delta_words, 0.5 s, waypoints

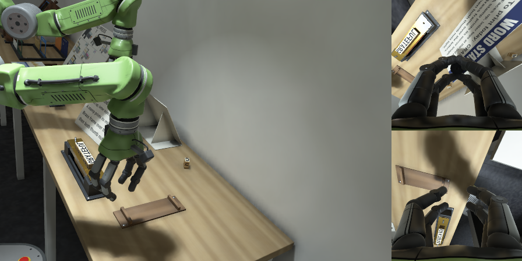R -96 462 616, -1 100 1, -64 0 -77, 36, tips 18 -26 146, 18 27 146, -18 27 146, -18 -26 147. L -188 368 1040, 0 100 1, 13 -1 99, 0, tips 19 4 146, 18 -7 147, -18 -2 144, -18 4 145. Base. Camera 600, 8 43 90, 98 -18 0

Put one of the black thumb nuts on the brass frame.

R right 14 down 16 near 24 ccw 1 close 10t500505499i500492499m500493499r500507499 L right 5 down 34 near 123 tipnear 1 cw 14t499489494i500519491m500511494r500487493 B500500500
